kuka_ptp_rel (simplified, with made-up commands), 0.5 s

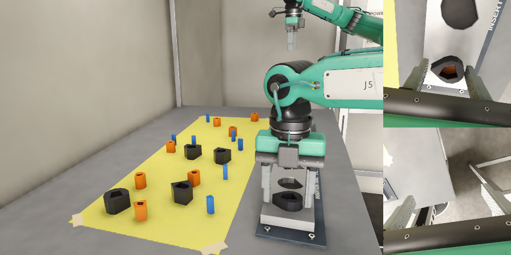R joints 116 65 -89 112 -70 108 -129, 480 -344 267, 0 0 -100, 0 -100 0, 110. L joints 77 100 -83 124 88 -84 -61, 369 516 39, 0 1 -100, -100 -8 0, 61. Torso joints 565. Base. Camera 309 1012 326, 43 -86 -29, -90 -43 -5

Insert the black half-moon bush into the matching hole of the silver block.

R: PTP_REL {A1 0.01, A2 0.05, A3 0.01, A4 0.06, A5 0.01, A6 0.00, A7 0.01}
L: PTP_REL {A1 1.06, A2 -0.30, A3 2.30, A4 -0.47, A5 1.71, A6 -2.92, A7 -0.50}
L: GRIP(61.3)
